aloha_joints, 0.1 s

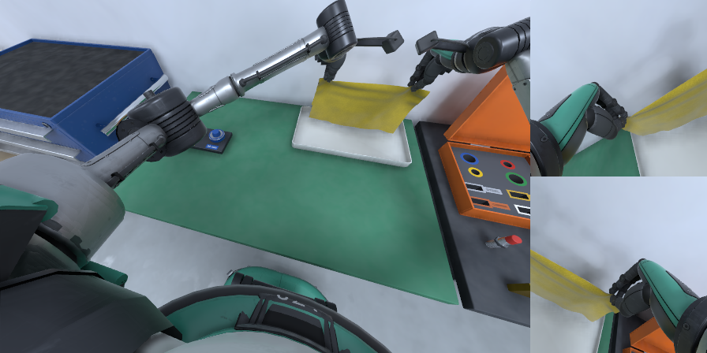R joints 60 36 -34 90 29 -67 30, 694 -229 196, 33 0 -94, 94 0 33, 0, tips 16 31 123, 24 44 123, 6 41 122, -10 43 56, -22 42 51. L joints 79 13 -63 77 20 -73 56, 692 -6 195, 33 0 -95, -95 1 -33, 0, tips 16 -35 122, 23 -44 124, 5 -37 119, -10 -43 56, -22 -42 51. Torso joints 229. Base. Head 16 49. Camera 135 21 466, 52 18 -83, 27 -96 -4
[1.384, 0.219, -1.101, 1.338, 0.351, -1.278, 0.977, 0.00, 0.016, -0.035, 0.122, 0.023, -0.044, 0.124, 0.005, -0.037, 0.119, -0.010, -0.043, 0.056, -0.022, -0.042, 0.051, 1.053, 0.623, -0.601, 1.571, 0.502, -1.172, 0.522, 0.00, 0.016, 0.031, 0.123, 0.024, 0.044, 0.123, 0.006, 0.041, 0.122, -0.010, 0.043, 0.056, -0.022, 0.042, 0.051, 0.229, 0.000, 0.000, 0.000, 0.278, 0.848]

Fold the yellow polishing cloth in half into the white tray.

[1.409, 0.155, -1.112, 1.150, 0.310, -1.129, 0.963, 0.00, 0.018, -0.054, 0.113, 0.019, -0.034, 0.119, 0.004, -0.034, 0.117, -0.010, -0.043, 0.056, -0.021, -0.041, 0.051, 1.102, 0.549, -0.621, 1.405, 0.456, -1.045, 0.484, 0.00, 0.018, 0.054, 0.114, 0.018, 0.034, 0.118, 0.004, 0.033, 0.117, -0.011, 0.043, 0.056, -0.021, 0.041, 0.051, 0.228, 0.000, 0.000, 0.000, 0.276, 0.848]
